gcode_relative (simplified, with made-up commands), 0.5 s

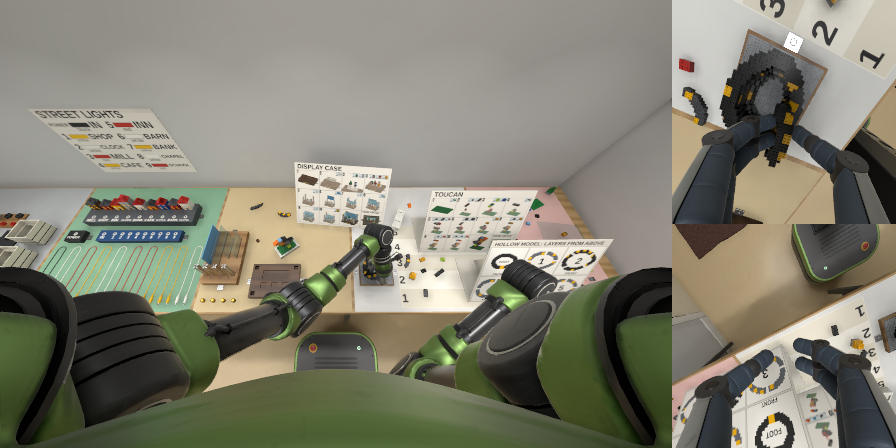R 224 -499 236, 0 0 -100, 38 93 0, 22, tips 0 -20 146, 12 18 146, -12 19 146. L 392 -163 85, 5 0 -100, -94 -33 -5, 15, tips 0 16 146, 12 -16 147, -12 -16 147. Base. Head 0 59. Camera 101 -2 960, 51 0 -86, 0 -100 0

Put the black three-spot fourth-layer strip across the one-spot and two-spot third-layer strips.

T1 G91 G1 X0.0 Y-0.4 Z0.0 A0.0 B0.0 C0.0 S21.3
T2 G91 G1 X-4.8 Y-8.1 Z-5.0 A0.1 B0.1 C-5.0 S0.0
